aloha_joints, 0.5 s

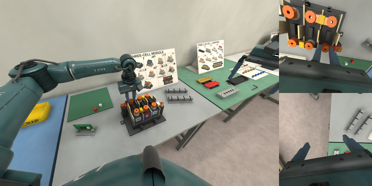R joints 121 63 -102 89 -76 106 -108, 450 -387 298, -1 -1 -100, 71 70 -1, 110. L joints 90 28 -91 93 -89 89 -86, 475 93 133, -1 -1 -100, -48 88 0, 24. Torso joints 416. Base. Camera 112 8 502, 75 8 -66, 10 -99 0
[1.578, 0.492, -1.581, 1.628, -1.555, 1.561, -1.505, 0.22, 2.117, 1.103, -1.788, 1.560, -1.331, 1.854, -1.884, 1.00, 0.416, 0.000, 0.000, 0.000]

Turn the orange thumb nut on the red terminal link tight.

[1.568, 0.496, -1.571, 1.629, -1.570, 1.562, -2.276, 0.31, 2.116, 1.101, -1.788, 1.557, -1.331, 1.854, -1.885, 1.00, 0.416, 0.000, 0.000, 0.000]
